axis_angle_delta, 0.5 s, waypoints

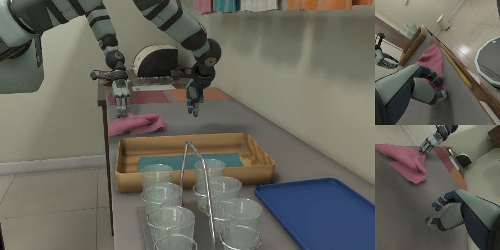R 542 -122 77, 0 -1 -100, 9 100 -1, 25, tips 13 21 104, 20 58 106, 6 58 105, -8 34 56. L 358 164 13, 1 -1 -100, -8 100 -1, 20, tips 13 -25 104, 20 -58 105, 5 -57 105, -9 -34 55. Base. Camera 236 -1071 342, 28 92 -29, 96 -29 0

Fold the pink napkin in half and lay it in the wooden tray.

right position: -6.0 2.6 -0.2; rotation: 0.80 0.17 -0.57 0.1; gripper: 2.4; thumb: 0.0 0.0 0.1; index: 0.0 -0.1 0.0; middle: 0.0 0.0 0.0; ring: 0.0 0.0 -0.1
left position: 0.0 -0.1 1.1; rotation: -0.71 -0.66 -0.24 0.1; gripper: 2.6; thumb: 0.0 0.5 0.0; index: 0.0 0.0 0.0; middle: 0.0 -0.2 0.0; ring: 0.0 0.0 0.0
base: 0.0 0.0 0.0
